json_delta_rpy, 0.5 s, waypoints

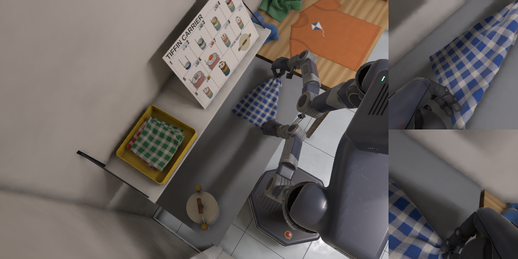R 446 -456 46, 1 7 -100, 100 -4 0, 0, tips 14 38 125, 26 46 124, 6 50 125, -10 43 56, -22 42 51. L 313 -170 22, 0 -5 -100, -100 9 0, 26, tips 15 -26 124, 24 -68 126, 7 -68 125, -10 -40 66, -22 -39 60. Base. Camera 206 372 1484, 29 -21 -93, -82 -56 -13

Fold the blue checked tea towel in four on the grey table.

{"right": {"position": {"x": 0.1, "y": -0.1, "z": 0.0}, "thumb": {"thumb_x": 3.7, "thumb_y": 22.8, "thumb_z": -9.2}, "index": {"index_x": -5.3, "index_y": -8.5, "index_z": -3.5}, "middle": {"middle_x": -0.6, "middle_y": -9.8, "middle_z": -5.3}, "ring": {"ring_x": -0.4, "ring_y": -0.6, "ring_z": -0.4}, "little": {"little_x": 0.4, "little_y": 0.0, "little_z": 0.0}}, "left": {"position": {"x": 0.1, "y": -0.2, "z": -8.8}, "rotation": {"roll": -0.1, "pitch": 0.0, "yaw": 0.0}, "grip": 0.22, "thumb": {"thumb_x": 0.0, "thumb_y": -4.9, "thumb_z": 0.0}, "index": {"index_x": 0.0, "index_y": 6.3, "index_z": 0.0}, "middle": {"middle_x": -0.2, "middle_y": 3.6, "middle_z": 0.6}, "ring": {"ring_x": 0.0, "ring_y": -0.2, "ring_z": 0.6}, "little": {"little_x": 0.1, "little_y": -0.1, "little_z": 0.0}}, "base": {"forward": 0.0, "left": 0.1, "turn_left": 0.0}}
